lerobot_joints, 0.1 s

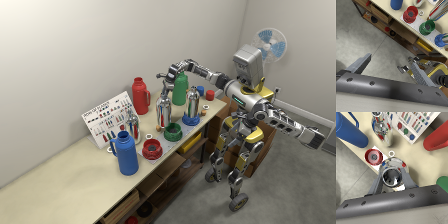R joints 107 71 -84 106 -95 97 51, 457 -370 1176, 33 -11 -94, -30 -95 1, 46. L joints 138 64 -103 105 -59 89 -5, 406 245 1279, 27 -32 -91, -77 -64 0, 110. Torso joints 484. Base. Camera 1092 756 2106, -39 -66 -64, -86 51 0
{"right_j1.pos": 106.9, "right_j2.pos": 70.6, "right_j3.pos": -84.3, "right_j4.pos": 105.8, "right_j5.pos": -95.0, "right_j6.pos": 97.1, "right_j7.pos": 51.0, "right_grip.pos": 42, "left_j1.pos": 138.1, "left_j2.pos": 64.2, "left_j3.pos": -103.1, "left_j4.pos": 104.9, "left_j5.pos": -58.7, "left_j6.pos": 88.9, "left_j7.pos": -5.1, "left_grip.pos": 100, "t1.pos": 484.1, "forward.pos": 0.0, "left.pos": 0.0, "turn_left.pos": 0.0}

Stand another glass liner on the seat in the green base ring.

{"right_j1.pos": 108.2, "right_j2.pos": 70.6, "right_j3.pos": -82.8, "right_j4.pos": 115.3, "right_j5.pos": -93.1, "right_j6.pos": 101.9, "right_j7.pos": 66.4, "right_grip.pos": 32, "left_j1.pos": 138.1, "left_j2.pos": 64.3, "left_j3.pos": -103.1, "left_j4.pos": 105.0, "left_j5.pos": -58.7, "left_j6.pos": 88.9, "left_j7.pos": -5.1, "left_grip.pos": 100, "t1.pos": 484.2, "forward.pos": 0.0, "left.pos": 0.0, "turn_left.pos": 0.0}
